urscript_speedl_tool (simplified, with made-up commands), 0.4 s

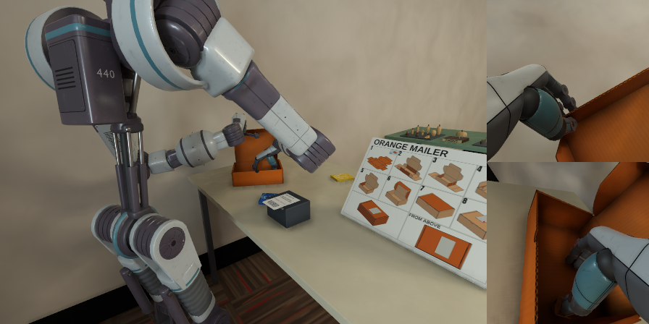R 79 459 1233, 0 100 1, -86 0 51, 75, tips 22 9 153, 30 105 154, 6 105 154. L -29 220 1296, 3 55 83, -1 83 -55, 3, tips 23 -43 153, 37 -65 154, 7 -66 153. Base. Camera 481, -3 29 96, 100 9 0

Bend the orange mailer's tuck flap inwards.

right: speedl(in_tool([0.000, 0.000, 0.000, 0.00, 0.00, 0.00]), a=5)
right: rq_move(99)
right: set_thumb([0.000, 0.000, 0.000])
right: set_index([0.000, 0.000, 0.000])
right: set_middle([0.000, 0.000, 0.000])
left: speedl(in_tool([0.000, -0.030, -0.068, -0.23, 0.00, 0.00]), a=5)
left: rq_move(184)
left: set_thumb([-0.005, 0.032, -0.001])
left: set_index([-0.012, -0.048, 0.000])
left: set_middle([-0.003, -0.046, 0.002])
set_base([0.000, 0.000, 0.000])
